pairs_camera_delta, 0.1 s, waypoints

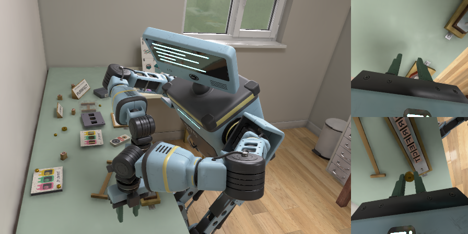R -133 211 1029, -10 87 49, 99 6 10, 23. L -148 303 866, -10 87 49, 84 -19 50, 40. Base. Camera 803, 10 -87 -48

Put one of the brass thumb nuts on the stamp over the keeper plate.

R: position x=+41 y=+17 z=-6 rotation rx=+0.9 ry=-8.0 rz=-4.7 grip=-5 | L: position x=+0 y=-1 z=+0 rotation rx=-0.2 ry=+0.2 rz=+0.4 | base forward=+0 left=+0 turn_left=+0.0
